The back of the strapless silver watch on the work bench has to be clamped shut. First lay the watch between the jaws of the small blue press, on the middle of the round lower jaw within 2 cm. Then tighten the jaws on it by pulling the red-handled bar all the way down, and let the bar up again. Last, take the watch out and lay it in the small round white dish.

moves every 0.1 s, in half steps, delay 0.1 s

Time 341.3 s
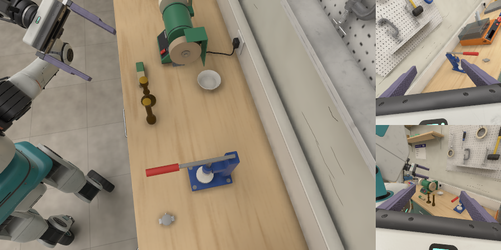C565 R388605234559507581580511441128e320667160 L447621356588529462453542423128e383673403

hold
L515504493500500503500
L538508480500500510493
L558512463498500517500
L572518446498498520489
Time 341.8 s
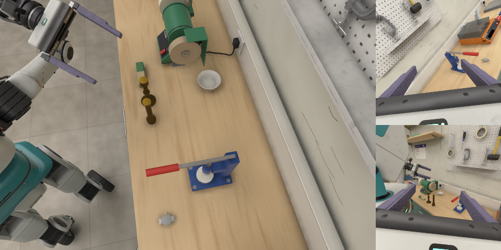C565 R388605234559507581580511441128e320667160 L454622351585535462450538422121e386667406

L575524434499496521500e555434514
L569528426499494521495
L562530421497494518500
L556532416497492515496
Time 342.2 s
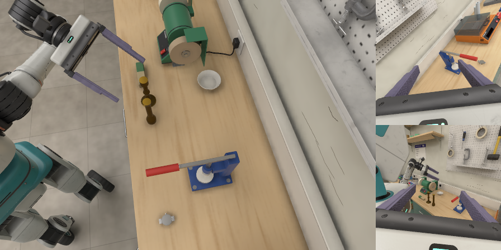C565 R388605234559507581580511441128e320667160 L470628336580548464447529420112e399652407

L548536413499492514500
L542538409499490514496
L538542410497490513500
L531546411496490511496
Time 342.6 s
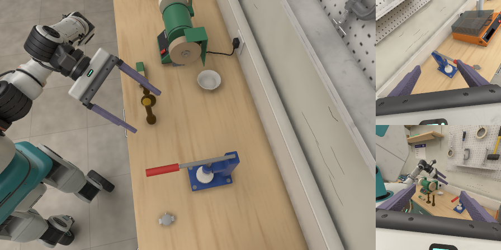C565 R388605234559507581580511441128e320667160 L478636319577556469450523417104e414642402

L526548412496488511500
L524552411498488510496
L519556412496488508500e575482424
L516558415496486508496
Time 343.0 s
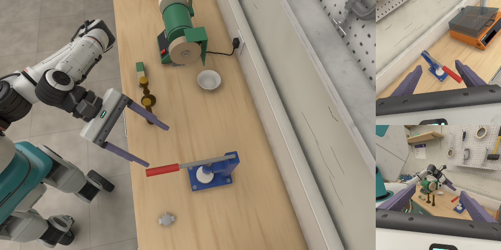C565 R388605234559507581580511441128e320667160 L484649297574562475457516411096e438635383

L513562420495486507500
L511568422495486507496
L509572426495486507500
L507578430495486507496
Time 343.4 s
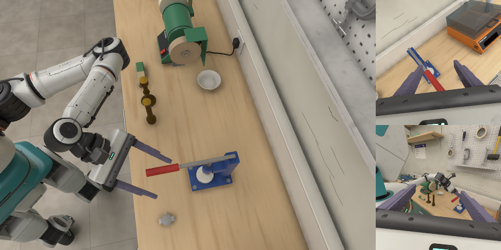C565 R388605234559507581580511441128e320667160 L487663279573565481466511407088e450636364

L505582437494486505500e528520423
L505586442494484505496
L503592449493484503500
L502596458493486503496
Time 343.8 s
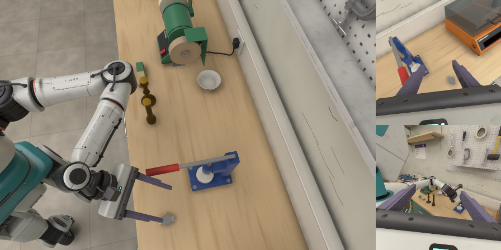C565 R388605234559507581580511441128e320667160 L488680268573567487476507403080e455640351

L502598468494486502500
L503598475494486502500
L502586483494488502500
L501566494494490502500e497526484
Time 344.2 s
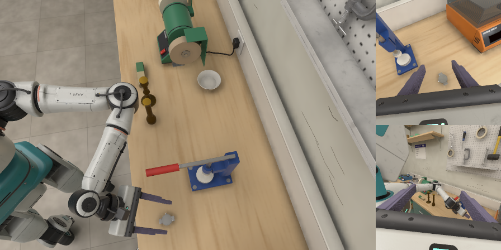C565 R388605234559507581580511441128e320667160 L488703261572568493488502401076e456653339

L500540500
L500516500498498501497
L500504500500500500497
hold
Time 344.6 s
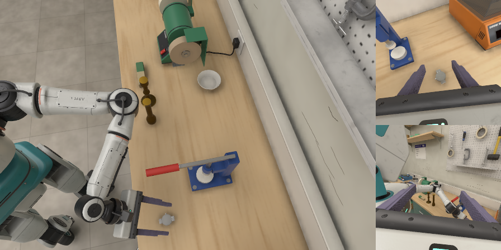C565 R388605234559507581580511441128e320667160 L488709261572569494491500400076e455655338

hold
hold
hold
L500522500500500500497
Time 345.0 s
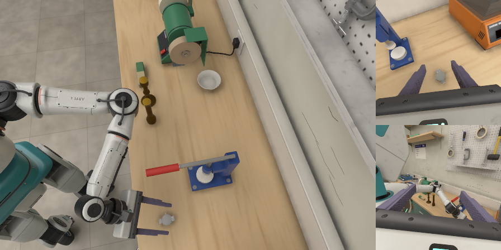C565 R388605234559507581580511441128e320667160 L488709261572569493491500400073e455655338

L500548500500500500491
L500564500
L500566500
L500554500
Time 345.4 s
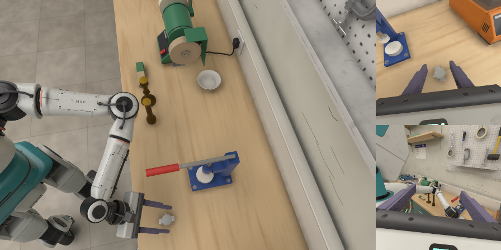C565 R388605234559507581580511441128e320667160 L489721261572569494491500400064e454661337

L500536500
L500518500
L500506500500500500497
hold
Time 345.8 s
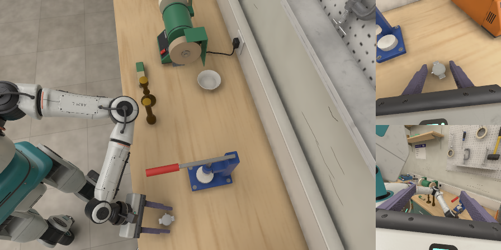C565 R388605234559507581580511441128e320667160 L489726261572569493491500400064e454663337

L500500500500500500460
L500500500500500500460
L500500500500500500460
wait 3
L500500500500500500460
L500500500500500500463
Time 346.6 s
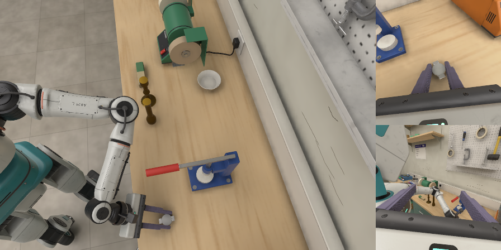C565 R388605234559507581580511441128e320667160 L489726261572569493491500400037e454663337

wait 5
L500478503
L499456511500502500500
L497446538500508500500
L497450567500514500500e495458592
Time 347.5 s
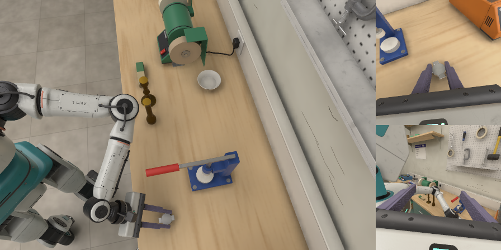C565 R388605234559507581580511441128e320667160 L488721261572569493490500400036e454661339

L498462587500520500500
L499478594502524499500
L506486596503528497500
L514492594504532499500
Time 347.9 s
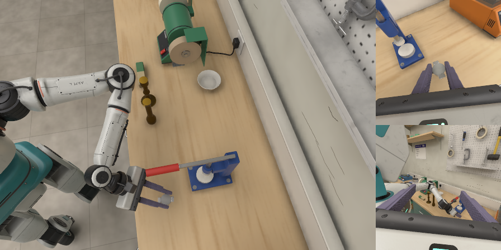C565 R388605234559507581580511441128e320667160 L488713281571568481473501404036e446651372

L533496589503530500500
L553500581501526502500
L568500568500520500500
L574498556498514501500
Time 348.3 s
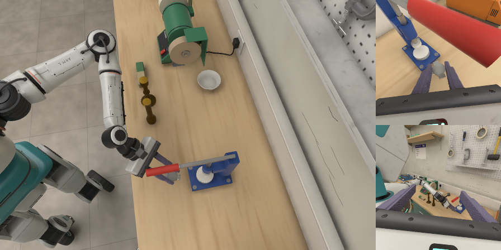C565 R388605234559507581580511441128e320667160 L495712298565569469455502411036e432645389

L564500544497508503500
L548500531497504503500
L525500515500502500500
hold
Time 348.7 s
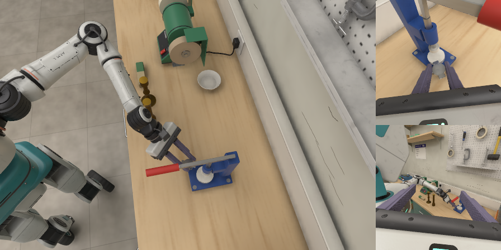C565 R388605234559507581580511441128e320667160 L509712308562569462448500414036e428644393

hold
hold
hold
L514506491
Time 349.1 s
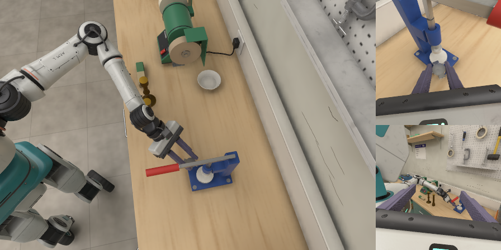C565 R388605234559507581580511441128e320667160 L510712309562569463448500415036e428644393

L527512483
L541518474
L547522472
L541518474e535504467
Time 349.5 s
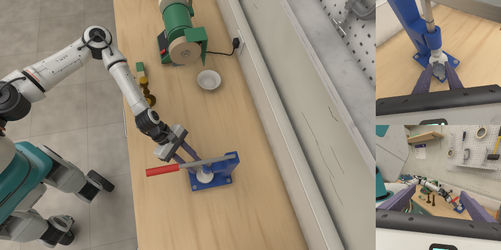C565 R388605234559507581580511441128e320667160 L515714305562569463448500415036e432645389

L533514481e527502470
L524508485
L515510490500500500520
hold
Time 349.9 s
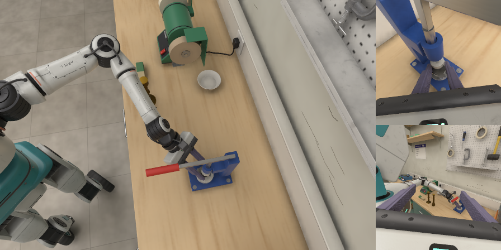C565 R388605234559507581580511441128e320667160 L523718300562569463448500415036e439647382

L503500500
hold
hold
hold
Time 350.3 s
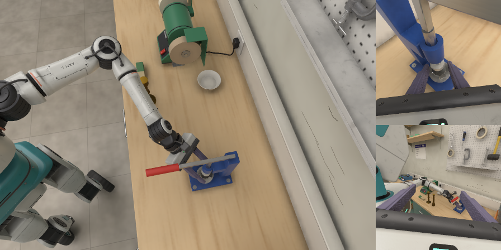C565 R388605234559507581580511441128e320667160 L524719300562569463448500415056e439647382

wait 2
L483490508
L467478519500500500497
L454460532499502498500
L446444538499504498500
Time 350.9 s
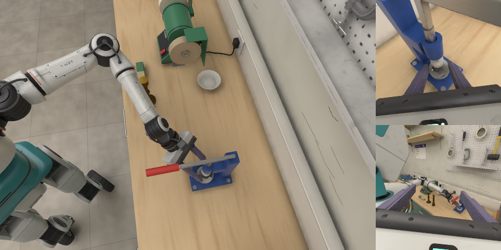C565 R388605234559507581580511441128e320667160 L520716302562569463448500415056e436646385

L452428539497506500500
L464418535497510500489
L475410526497512500500
L480404516497514500493
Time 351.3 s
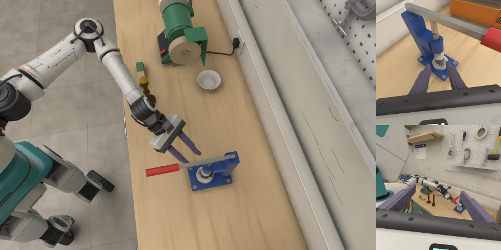C565 R388605234559507581580511441128e320667160 L510699311561567458443500418042e421641398

L478402502499516498500
L476404489497518497492
L470410473497520497500
L464416459499522498489
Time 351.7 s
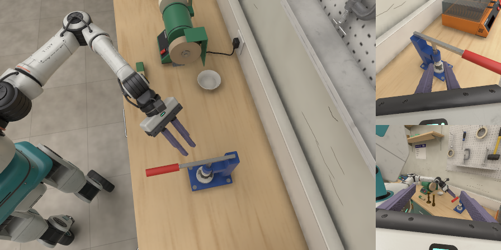C565 R388605234559507581580511441128e320667160 L504678311556566450434499425027e417640401

L457432440499524498500
L454454427499528498491
L452484418499530498500
L456512420500530500495
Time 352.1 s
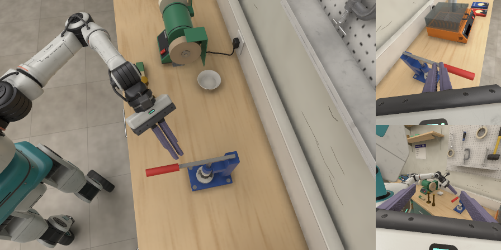C565 R388605234559507581580511441128e320667160 L496665299548565441422500437005e421640398

L464524436500524500500
L476524458500518500500
L488514479
hold
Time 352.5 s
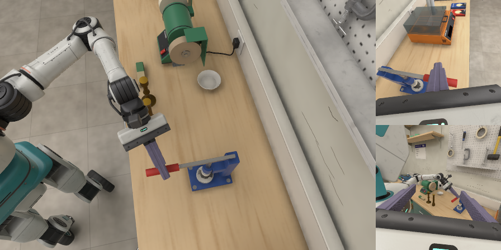C565 R388605234559507581580511441128e320667160 L488669285536565433412500453000e427640394

L500502500
hold
hold
L500500500
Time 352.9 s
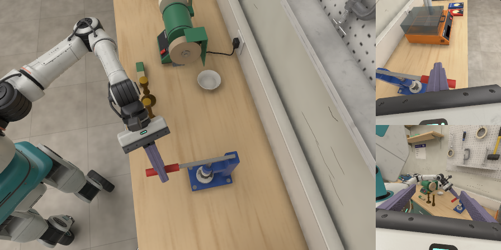C565 R388605234559507581580511441128e320667160 L488670285536565433412500453000e427640394

L500512500
L500532500
L500552500
L499564498
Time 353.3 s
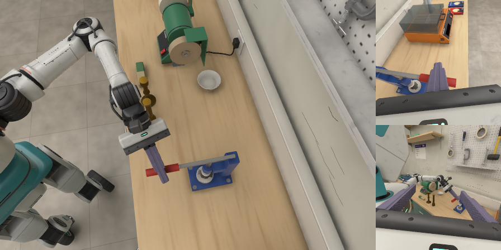C565 R388605234559507581580511441128e320667160 L488676285536565433412500453000e426641395

L502570499
L506576501
L510572502
L511562504
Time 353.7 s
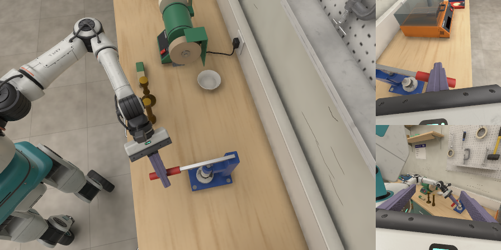C565 R388605234559507581580511441128e320667160 L489691284536564432412500453000e426642394

L511550504
L508542504
L509536505
L511538507
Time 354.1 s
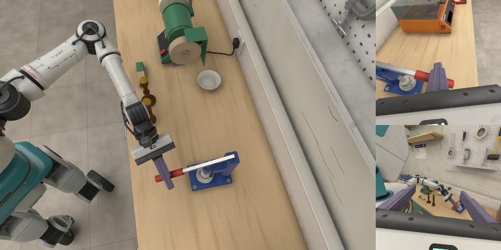C565 R388605234559507581580510441128e320667160 L491698284536563432411501454000e428643393

L511540507
L511538507
hold
hold
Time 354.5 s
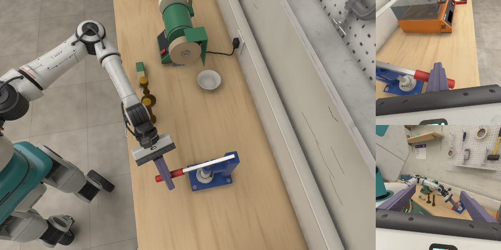C565 R387605234559507581580510441128e320667160 L491699284537563432411502454000e428643393

L498504507
L488474504
L483446504500500503500
L483426504
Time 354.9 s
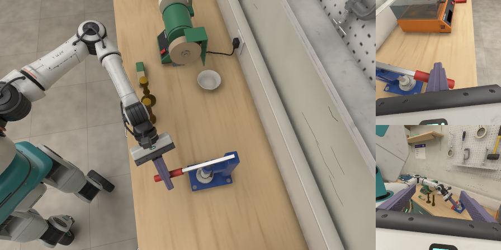C565 R388605234559507581580511441128e320667160 L489693284536564432411500454000e427642394

L489426506
L495426509
L495418519
L498416530500496500519
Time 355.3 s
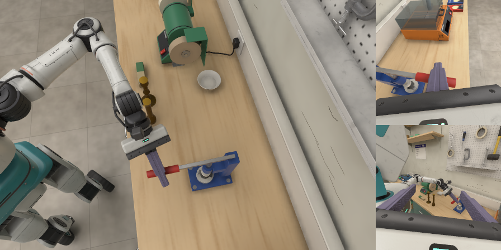C565 R388605234559507581580511441128e320667160 L487679284535564432411500454000e426641395

L516418536499490498500
L535428534495484497530
L535472556497482500500
L525518582500484500538
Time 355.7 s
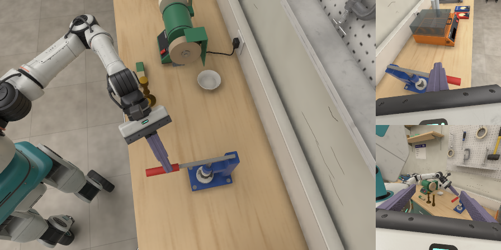C565 R388605234559507581580511441128e320667160 L492664294543563435416500445019e422639398

L521550589503486500500
L522568578503488500508e453498525
L528584557501488502500
L533592540501488502507
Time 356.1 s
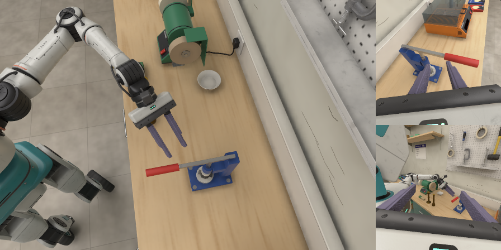C565 R388605234559507581580511441128e320667160 L497675309548564440422500438046e413638403

L535598524501490502500
L539598510501490502506
L540598499502490499500
L539594491502492499503
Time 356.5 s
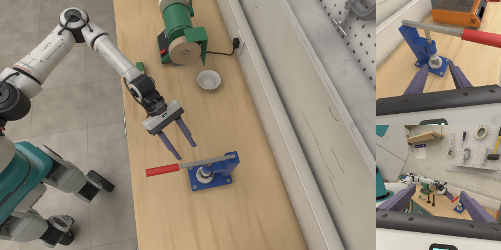C565 R388605234559507581580511441128e320667160 L506699313552565444427500432059e417639400

L531576488500494500500
L524554488
L513528494500496500500
L504508499500498500500
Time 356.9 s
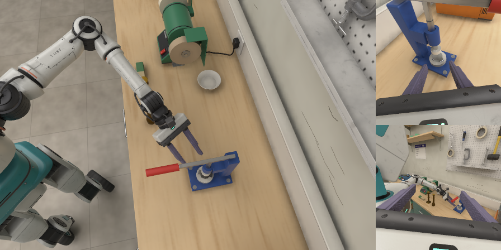C565 R388605234559507581580511441128e320667160 L511712311554565446429500430062e423642397

hold
hold
L516510485500500500497
L533518468500500500496
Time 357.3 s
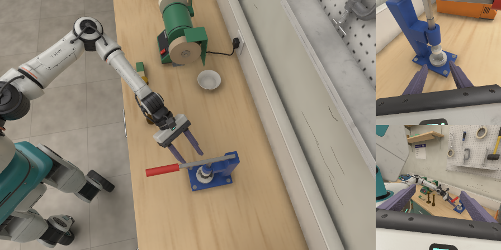C565 R388605234559507581580511441128e320667160 L512712311554565446429500429062e424642396

L543524458
L544524459
L536518465
L525512477
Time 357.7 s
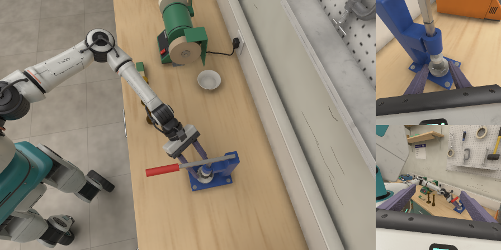C565 R388605234559507581580511441128e320667160 L521718301554565446429500429058e435648387

L512508490
L503502497
hold
L500500500500500500460
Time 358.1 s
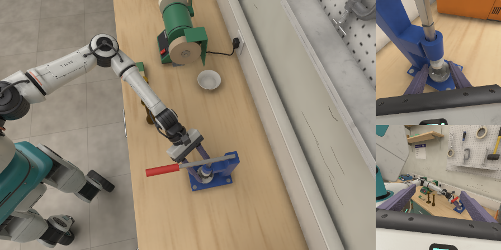C565 R388605234559507581580511441128e320667160 L523718300554565446429500429058e436648385

L500500500500500500460
L500500500500500500460
hold
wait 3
L500500500500500500460
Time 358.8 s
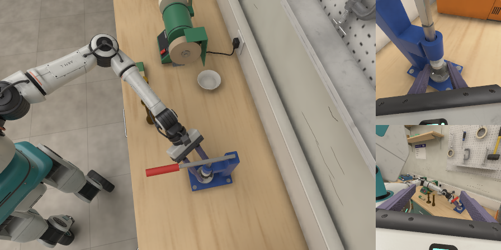C565 R388605234559507581580511441128e320667160 L523718300554565446429500429038e436648385

L500500500500500500490
L500500500500500500490
L500500500500500500490
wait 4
L487490513
L471480528
L459472548500498500500
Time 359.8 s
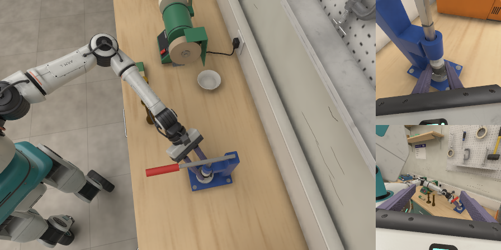C565 R388605234559507581580511441128e320667160 L521717302554565446430500429036e433647388

L457472568500494500500
L484482585500482500500
L514494594500470500500
L532504597501466502500
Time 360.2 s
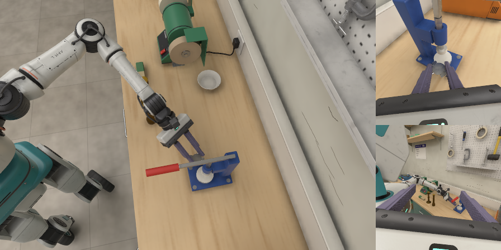C565 R388605234559507581580510441128e320667160 L515712315558565450435500424036e424642396

L537506599501464502500
L535504600500464500500e483498511
L529502603500464500500e483500511
L523498605501464502500e482498512
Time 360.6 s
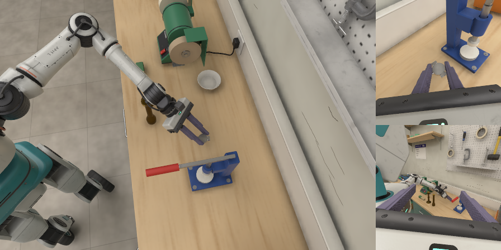C565 R388605234559507581580511441128e320667159 L523713339569565469460500409036e419640399

L519496606500464500500e482494512
L514496607500464500500e482498512
L510494608500464500500e482498509
L507494610500464500500
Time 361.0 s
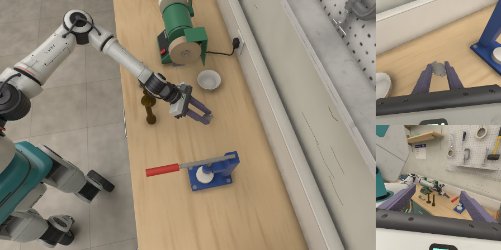C565 R388605234559507581580511441128e320667160 L527713363575565489486500401036e415639402

L503496611500464500500
L500496608500464500500
L498496609502464499500
L499496607502464499500
